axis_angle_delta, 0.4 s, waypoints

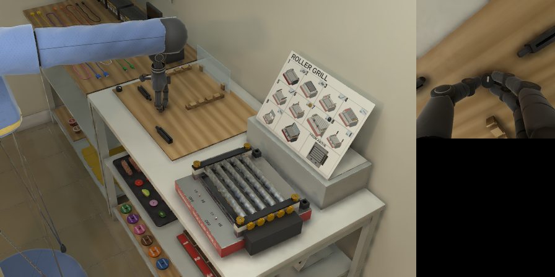R 788 -22 912, 0 0 -100, 70 72 0, 17, tips 0 -19 176, 15 22 178, -15 20 178. Base. Camera -150 -1535 2160, 48 61 -63, 78 -62 0

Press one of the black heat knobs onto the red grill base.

position: -1.2 -3.5 6.1; rotation: 0.03 -0.06 1.00 2.0; gripper: 0.2; thumb: 0.0 2.0 -0.9; index: 0.0 -1.8 -0.7; middle: 0.0 -1.5 -0.6
base: 0.0 0.0 0.0
